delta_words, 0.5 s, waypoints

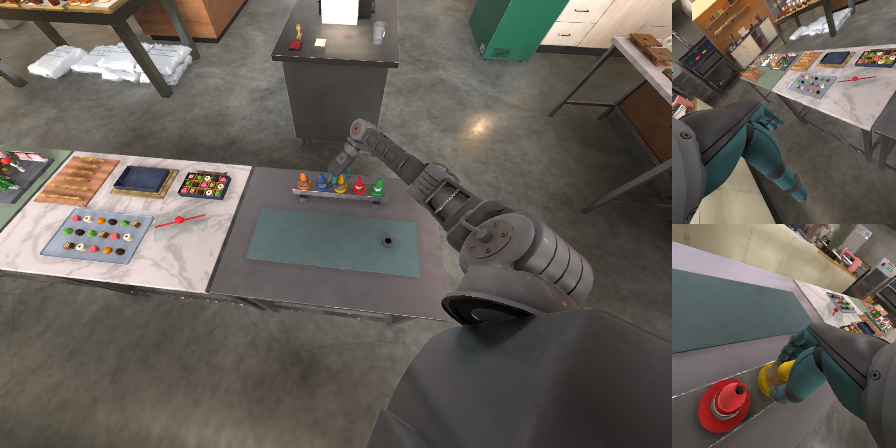R 19 738 590, 1 100 0, -84 0 -54, 41, tips 15 18 125, 23 74 126, 6 74 126, -10 40 66. L -487 382 -119, 0 100 0, 86 0 -50, 96, tips 15 12 123, 21 -106 124, 4 -106 125, -13 -107 122. Base. Head -60 62. Camera 820, 0 88 47, 100 0 0

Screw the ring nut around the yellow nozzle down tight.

R down 1 away 1 cw 30 close 17t502523494i499489498m499488496r500500498 L right 0 B500500500 E500500
